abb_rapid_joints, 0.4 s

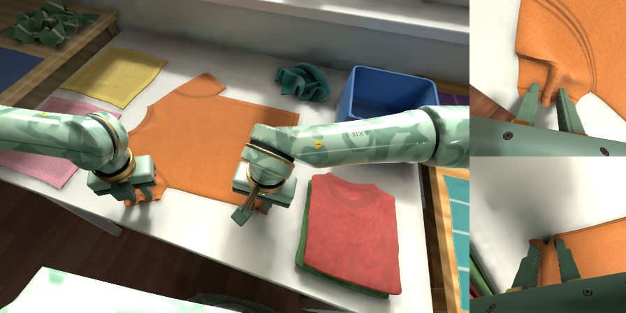R joints 92 13 -105 110 -135 94 -100, 381 -3 14, 0 -1 -100, 12 99 -1, 24. L joints 97 66 -116 136 89 -84 123, 345 266 14, -1 1 -100, 40 -92 -1, 25. Torso joints 222. Base. Head 12 57. Camera 186 14 501, 53 11 -84, 20 -98 0
T_ROB_R: MoveAbsJ [91.9,12.5,-104.7,110.2,-135.1,93.9,-100.3], vmax, fine, tool0;
T_ROB_R: g_MoveTo 24.4;
T_ROB_L: MoveAbsJ [97.3,65.8,-116.0,135.8,89.2,-84.5,123.0], vmax, fine, tool0;
T_ROB_L: g_MoveTo 25.1;
Set_torso [221.9];
Set_base [0.0,0.0,0.0];
Set_head [11.6,57.4];

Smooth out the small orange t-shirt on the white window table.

T_ROB_R: MoveAbsJ [91.6,11.8,-104.8,109.3,-134.9,93.8,-100.5], vmax, fine, tool0;
T_ROB_R: g_MoveTo 11.7;
T_ROB_L: MoveAbsJ [96.9,65.8,-116.1,135.7,88.7,-84.2,122.9], vmax, fine, tool0;
T_ROB_L: g_MoveTo 12.4;
